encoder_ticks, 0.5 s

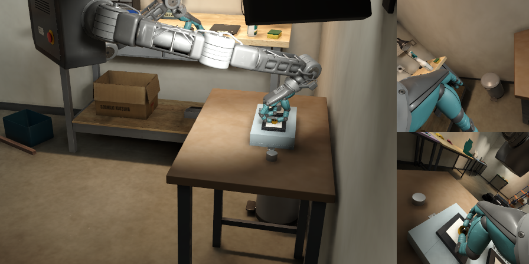R joints 73 44 -88 37 103 -110 -158, 518 -488 57, -1 -1 -100, -88 48 0, 9, tips 18 30 106, 18 63 107, 6 45 64, -10 43 57. L joints 39 15 -20 98 15 -94 21, 632 188 187, 0 0 -100, -100 0 0, 96, tips 15 12 123, 21 -106 124, 4 -106 125, -13 -107 122. Torso joints 381. Base. Camera -580 -1599 740, 52 74 -42, 82 -57 1
2883,2548,1051,2471,3224,799,256,9,18,30,106,18,63,107,6,45,64,-10,43,57,2487,2219,1823,3163,2216,976,2288,96,15,12,123,21,-106,124,4,-106,125,-13,-107,122,381,0,0,2048

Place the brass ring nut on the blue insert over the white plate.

2819,2672,1148,2575,3383,970,676,5,18,32,105,19,58,105,6,44,65,-10,43,57,2488,2219,1823,3163,2216,976,2289,96,15,12,123,21,-106,124,4,-106,125,-13,-107,122,381,0,0,2048
